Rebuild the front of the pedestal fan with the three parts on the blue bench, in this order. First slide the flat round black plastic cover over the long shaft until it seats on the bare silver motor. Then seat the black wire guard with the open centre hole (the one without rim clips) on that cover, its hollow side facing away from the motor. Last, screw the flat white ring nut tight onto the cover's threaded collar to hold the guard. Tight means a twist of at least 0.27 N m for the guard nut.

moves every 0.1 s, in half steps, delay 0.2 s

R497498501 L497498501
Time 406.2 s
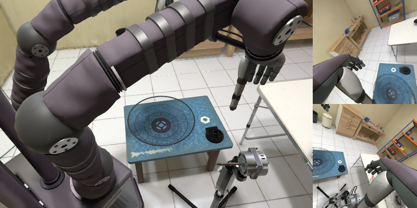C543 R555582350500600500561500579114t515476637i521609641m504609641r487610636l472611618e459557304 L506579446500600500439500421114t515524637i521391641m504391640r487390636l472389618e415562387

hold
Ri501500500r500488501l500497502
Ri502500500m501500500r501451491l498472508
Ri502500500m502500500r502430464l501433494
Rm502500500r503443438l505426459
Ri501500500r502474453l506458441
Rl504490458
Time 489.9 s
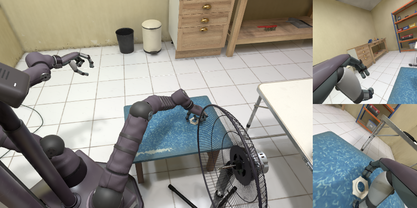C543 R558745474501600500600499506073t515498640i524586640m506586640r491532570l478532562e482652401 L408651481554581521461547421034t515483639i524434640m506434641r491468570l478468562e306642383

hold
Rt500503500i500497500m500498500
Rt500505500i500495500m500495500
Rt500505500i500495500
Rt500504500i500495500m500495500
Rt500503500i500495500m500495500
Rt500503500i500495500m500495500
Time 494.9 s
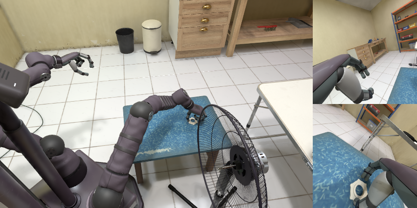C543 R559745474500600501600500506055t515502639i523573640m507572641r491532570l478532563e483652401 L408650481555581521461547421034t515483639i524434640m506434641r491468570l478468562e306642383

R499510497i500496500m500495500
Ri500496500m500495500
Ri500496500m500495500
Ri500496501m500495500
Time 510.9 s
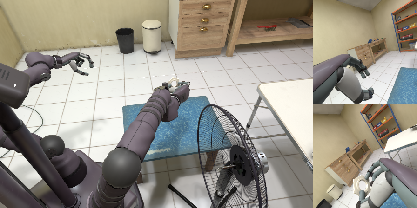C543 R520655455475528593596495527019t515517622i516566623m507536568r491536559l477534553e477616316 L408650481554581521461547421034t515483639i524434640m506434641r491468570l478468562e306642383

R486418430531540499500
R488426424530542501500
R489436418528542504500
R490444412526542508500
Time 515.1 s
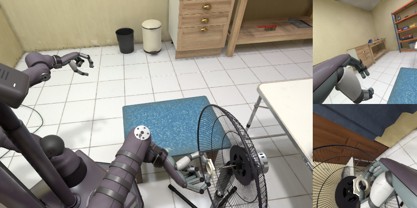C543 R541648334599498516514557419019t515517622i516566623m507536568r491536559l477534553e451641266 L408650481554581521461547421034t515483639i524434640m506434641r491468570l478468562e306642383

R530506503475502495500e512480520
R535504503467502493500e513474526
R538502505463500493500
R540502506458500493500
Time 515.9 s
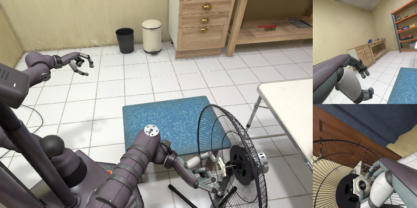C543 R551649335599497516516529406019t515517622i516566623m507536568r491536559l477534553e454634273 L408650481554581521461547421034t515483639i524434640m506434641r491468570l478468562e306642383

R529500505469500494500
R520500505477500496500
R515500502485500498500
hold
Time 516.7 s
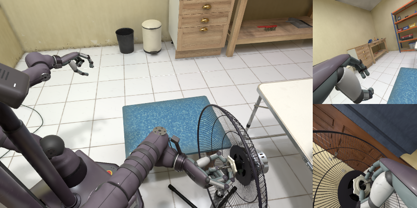C543 R559649336598497517517501401019t515517622i516566623m507536568r491536559l477534553e456628281 L408650481554581521461547421034t515483639i524434640m506434641r491468570l478468562e306642383

R504498500
R508498502497500501500
R511500501
R512500502t500501500r500499501
R515500502m500500502l501500501
R515498502r500499502l501499502
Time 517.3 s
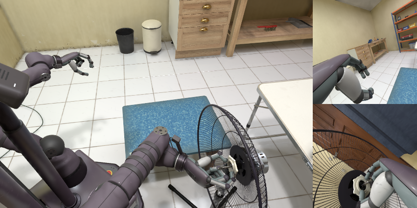C543 R559649336598497517517500401019t515517622i516566623m507536568r491536559l477534553e456628281 L408650481554581521461547421034t515483639i524434640m506434641r491468570l478468562e306642383

R515498502m500500502
R498500499t500503499
Ri500497500
Rm500500499
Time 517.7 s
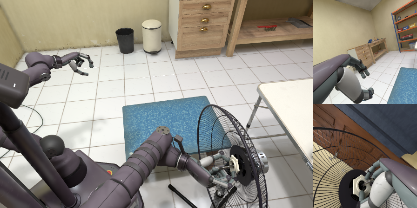C543 R561649336599497517517500401019t515516622i516565621m507536570r491535561l478534555e457627282 L408650481555581521461547421034t515483639i524434640m506434641r491468570l478468562e306642383

R499500502r500500499l500501499
hold
hold
hold
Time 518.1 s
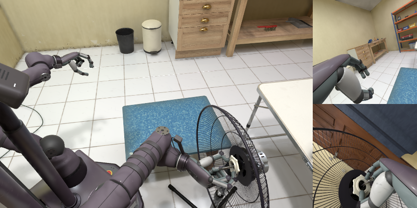C543 R561649336598497517517500401019t515517622i515565622m507536569r491535561l478534555e457627282 L408650481554581521461547421034t515483639i524434640m506434641r491468570l478468562e306642383

hold
R500500500500498500500
R500500500502496497500
R498500499503494495500
R499502497504494493500
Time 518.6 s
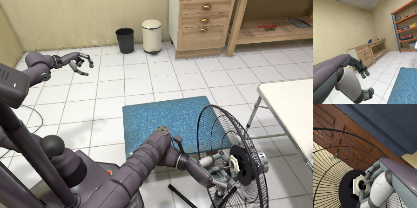C543 R561649336598497517517500401019t515517622i515565622m507536569r491535561l478534554e457627282 L408650481554581521461547421034t515483639i524434640m506434641r491468570l478468562e306642383

hold
R501500498500498496500
R504500500
R506500501
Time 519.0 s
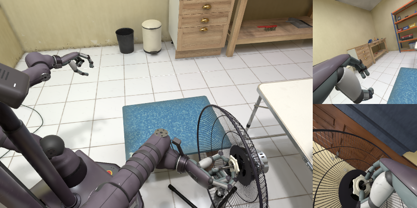C543 R561649336598494520520501402019t515517622i515565622m507536569r491535561l478534554e456628280 L408650481554581521461547421034t515483639i524434640m506434641r491468570l478468562e306642383

R508500502
R510498503t500503499m500500499
R512500502r500501499
R514500503l499500499
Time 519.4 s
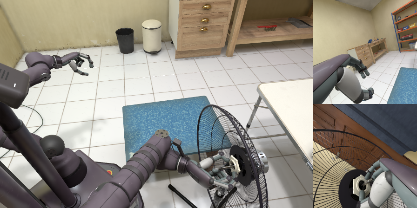C543 R561649336598493520521500402019t515517622i515565622m507536569r491535561l478534554e456628281 L408650481554581521461547421034t515483639i524434640m506434641r491468570l478468562e306642383

R512500502
hold
R500500500
hold
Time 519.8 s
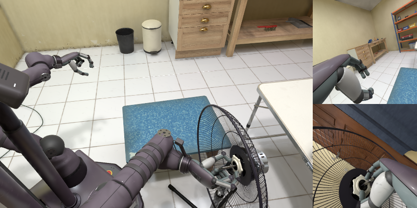C543 R563649336598493520520500402019t515517622i515566622m507536568r491535560l477534554e457627282 L408650481554581521461547421034t515483639i524434640m506434641r491468570l478468562e306642383

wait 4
R499498502522502506500
R501496503547506510500t501504499i501494498m500501499r500500499l500501499
R501494503580506517500m500501498
R501496503604504519500i501495498r500501498
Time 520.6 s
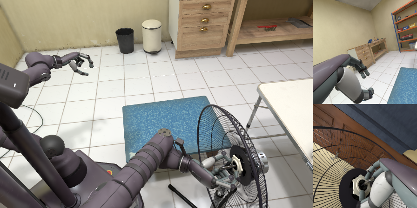C543 R563649336598493519520506402019t515517622i515566622m507536568r491536560l477534554e457627282 L408650481554581521461547421034t515483639i524434640m506434641r491468570l478468562e306642383

R501496503619500521500i501494498
R502496501625500522500e512554438
R502496501627500523500
R500496500629500524500
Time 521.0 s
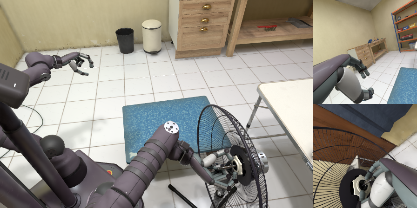C543 R563649337599494514514559420019t514517622i515566623m507537566r491536558l477535553e459630278 L408650481555581521461547421034t515483639i524434640m506434641r491468570l478468562e306642383

R500496500629500524500
R500496500629500524500e520594424
R502496501630498522500
R503498499630498522500
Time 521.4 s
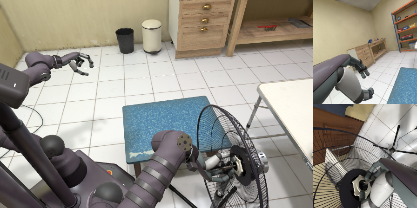C543 R563649337599499511503598479019t514517622i515566623m507537566r491536558l477535553e461640268 L408650481555581521461547421034t515483639i524434640m506434641r491468570l478468562e306642383

R503498499630500522500
R501498498629500524500
R501498498629500524500e521644446
R501498498625500522500
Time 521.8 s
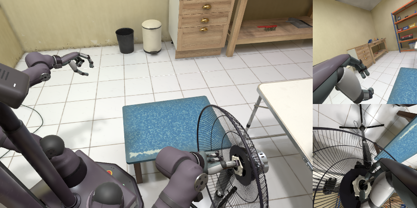C543 R563649337599504512491587549019t515517622i515566623m507537566r491536558l477535553e464658256 L408650481555581521461547421034t515483639i524434640m506434641r491468570l478468562e306642383

R501500498611500519500
R501500498590500516500
R501500498559498510500
hold
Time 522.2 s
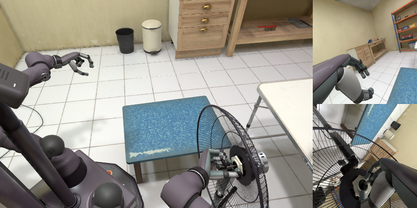C543 R563649337599507515483536592019t515517622i515566623m507537566r491536558l477535553e467679248 L408650481555581521461547421034t515483639i524434640m506434641r491468570l478468562e306642383

hold
hold
hold
R499502502498502499500t501502500i501497499
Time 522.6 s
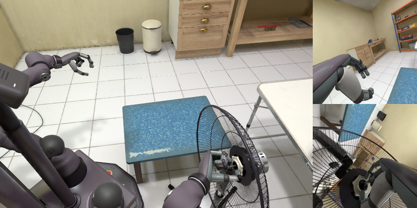C543 R563649337598508517482517597019t515517622i515566623m507537566r491536558l477535553e468688247 L408650481554581521461547421034t515483639i524434640m506434641r491468570l478468562e306642383

R496504503493502496500t501500500i500499500
R495504502475502495500t500498500i500502500
R495502502452500491500t498496500i499505500
R496500503421500485500t499495500i500505500
R499500502398500482500t499497500
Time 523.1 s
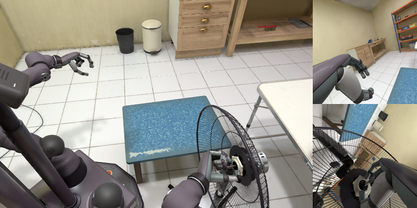C543 R563649337598507516483521596020t515516622i516566623m507537566r491536558l477535553e467687247 L408650481554581521461547421034t515483639i524434640m506434641r491468570l478468562e306642383

R499500502381500479500
R499500502377500479500t501500500e487364552
R499500502374502480500
R499500502374502480500i500501500m500500501r500500501
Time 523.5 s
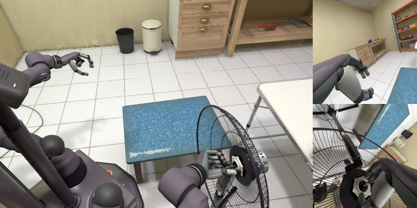C543 R562649337599505513487567573027t514512622i515571623m507537566r491536558l477535553e465671250 L408650481554581521461547421034t515483639i524434640m506434641r491468570l478468562e306642383

R499500502372502479500m500498506r500498505l501498504e483384571
R500500500373500477500m500498509r500496508l500498505
R502500501375500478500m500498509r500496508l500498506
R500500500375502478500m500500506r500499506l500499505
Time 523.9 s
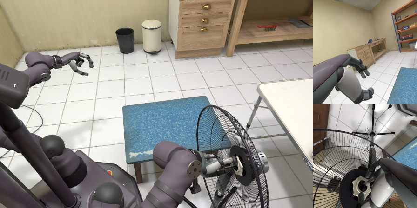C543 R562649336599501511498599511027t515512622i515572623m507536568r491536559l477535554e462650260 L408650481554581521461547421034t515483639i524434640m506434641r491468570l478468562e306642383

R500500500375502478500m500500504r500500504l501499504
R500500500375502478500r500500503l501499503e494434568
R500500500375502478500
R502500501377502479500m500500501
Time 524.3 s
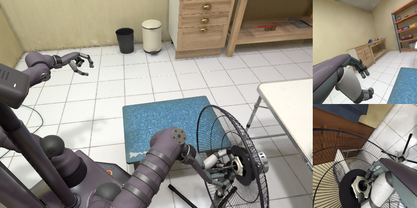C543 R562649336599496513511582443026t515512622i515572623m507535578r491533568l478532561e459636272 L408650481554581521461547421034t515483639i524434640m506434641r491468570l478468562e306642383

R502500501392502480500
R503500502413500483500
R503500502446500490500
R501500503473500494500
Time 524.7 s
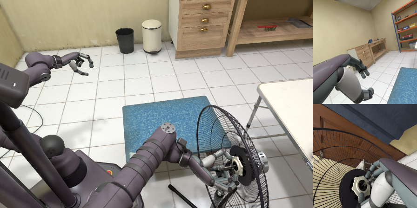C543 R563649336599494516517524405026t515512622i515572623m507535580r491532570l478532562e458627281 L408650481554581521461547421034t515483639i524434640m506434641r491468570l478468562e306641383

hold
hold
hold
hold
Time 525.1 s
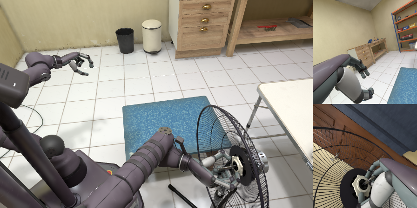C543 R563649337598493518518500402026t515512622i515572623m507535580r491532570l478532562e458625285 L408650481554581521461547421034t515483639i524434640m506434641r491468570l478468562e306642383

hold
R501500498
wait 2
R502498497t501507500i500495500
R505496496
R504496497502498501500i500495500
R503498499505498503500t499500500i500495500
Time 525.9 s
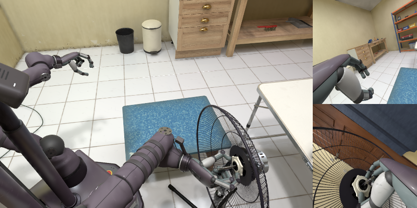C543 R563649337598493518518500402024t515513622i515571623m507535580r491532570l478532562e458625285 L408650481554581521461547421034t515483639i524434640m506434641r491468570l478468562e306642383

R503498499522500506500t499497500i500495500
R502500501543500508500t500499499i500498499
R503500502575500513500t501504499i501496498m500500498r500500498l500500498e510526469
R501498503600500517500i500498498m500500496r500500496l500500497
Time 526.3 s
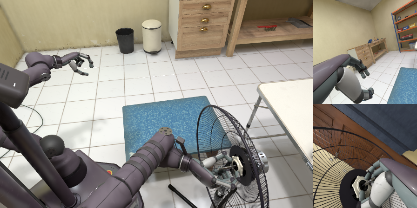C543 R563649336598493518518504402019t514516622i515565623m507535580r491532570l478532562e457626284 L408650481554581521461547421034t515483639i524434640m506434641r491468570l478468562e306642383

R502498501618500523500m500500496l500500497
R502498501624500524500i501496498m500500496r500501496l500501497
R502498501629500524500t502504499i501495498m500500496r500501497e512560433
R503498499629500524500t502505499i501494498m500500496r500501497l500501497
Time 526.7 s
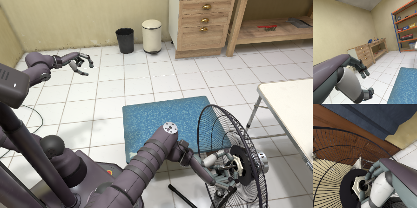C543 R563649336599494515516551415018t514516622i515565623m507535576r491532567l478532560e459630278 L408650481555581521461547421034t515483639i524434640m506434641r491468570l478468562e306642383

R503498499629500524500i501493497m500501497r500501497
R503496499629500524500t502508499i501491497m500501497r500501497l499501498e519592426
R503496499630500522500
R503496499630500522500t502509498i501489496m500501497r500501498l499501498
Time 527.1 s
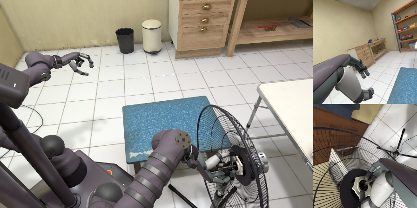C543 R563649336599498511505595470019t514517622i515565623m507535571r491534562l478533556e461640268 L408650481555581521461547421034t515483639i524434640m506434641r491468570l478468562e306642383

R503498499630500522500
R503496499629498524500i502489496m500501497r500501498l500501498e524634438
R502498497630498522500
R502498497625500522500
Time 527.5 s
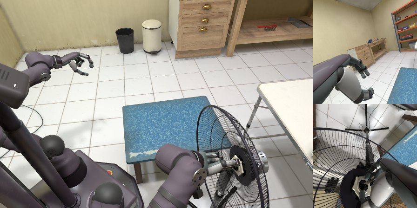C543 R563649337599503511493591541019t515517622i515565623m507537568r491535560l477534554e463657256 L408650481555581521461547421034t515483639i524434640m506434641r491468570l478468562e306642383

R502498497611500519500
R502498497590500516500
R502498497557500509500r500501499l500501499
R503500499529500505500
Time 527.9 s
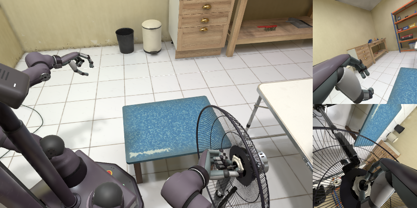C543 R563649337599507515483542589019t515517622i516565623m507537566r491535558l477535553e466679248 L408650481555581521461547421034t515483639i524434640m506434641r491468570l478468562e306642383

hold
hold
hold
R499500497498502499500t501507498i501492497
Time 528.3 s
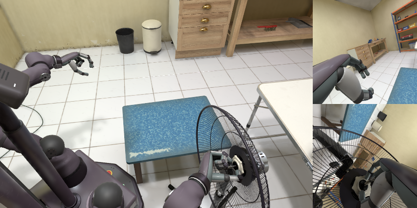C543 R564649337598507517481518597019t515517622i516565623m507537566r491536557l477536552e466687247 L408650481555581521461547421034t515483639i524434640m506434641r491468570l478468562e306642383

R497502498493502496500t500502499i500497499
R497502498474502492500t500499500i500501500e496480503
R496502500451502489500t499496500i500503500
R497500501421502485500t501494500i500505500
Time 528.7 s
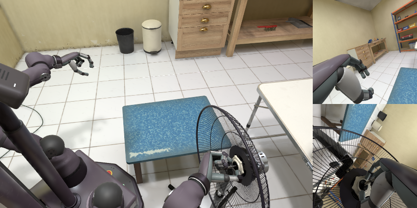C543 R563649336598507517482519597019t515517622i515566623m507537566r491536557l477536552e466687247 L408650481554581521461547421034t515483639i524434640m506434641r491468570l478468562e306642383

R499500502397502483500t498496500
R499500502381502479500t499498500
R499500502374500480500t500499500
R499500502374500480500t501500500e485368560
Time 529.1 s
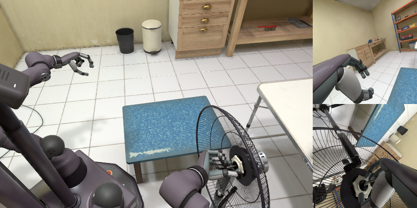C543 R563649336599505513486560579027t514512622i515571623m507537566r491536557l477536552e465676249 L408650481554581521461547421034t515483639i524434640m506434641r491468570l478468562e306642383

R499500502374502480500
R499500502375502478500i500501500m500500501r500500501
R499502502375502478500m500499506r500498506l500498505e485398572
R500502500374502480500m500499507r500496508l501496507
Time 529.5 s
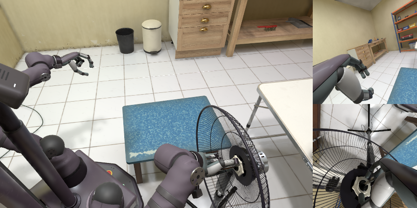C543 R563649336599501511497598520027t515511622i515571623m507537566r491536557l477536552e462654258 L408650481554581521461547421034t515483639i524434640m506434641r491468570l478468562e306642383

R500500500374502480500t500501499m500499507r500497508l501497507
R500500500375502478500m500499507r500498506l500499505
R500500500373502477500m500499506l500500503
R500500500373502477500r500500502l500500502e494446563
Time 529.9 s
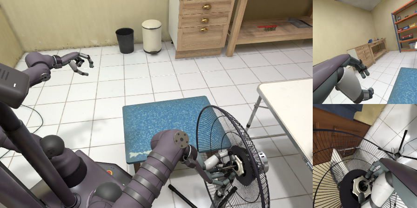C543 R563649336599496512509586451027t515512622i515572623m507536574r491533567l478532560e459638269 L408650481554581521461547421034t515483639i524434640m506434641r491468570l478468562e306642383

R502500501378502477500r500500501
R502500501393502481500m500500501r500500501
R503500502415500484500
R503498502446500490500
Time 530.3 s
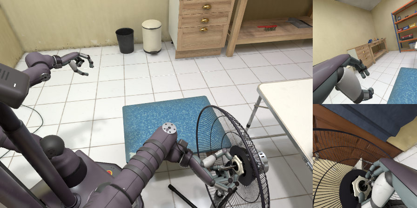C543 R563649336599493516517532407026t515513621i515572623m507535579r491532569l478532562e458629280 L408650481554581521461547421034t515483639i524434640m506434641r491468570l478468562e306642383

hold
hold
R500500500
hold
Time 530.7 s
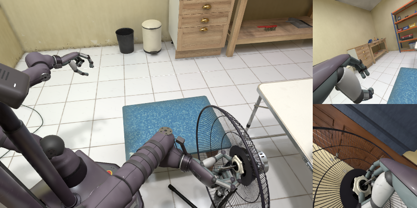C543 R563649336598493518518501402026t515513621i515572623m507535580r491532570l478532562e457625285 L408650481554581521461547421034t515483639i524434640m506434641r491468570l478468562e306642383

R500500500500500500500
Rt500504500i500495499
R502500501
Rt501504500i500495500
R502500501502500501500t501503500i501495500
R502500501512500502500i501495500
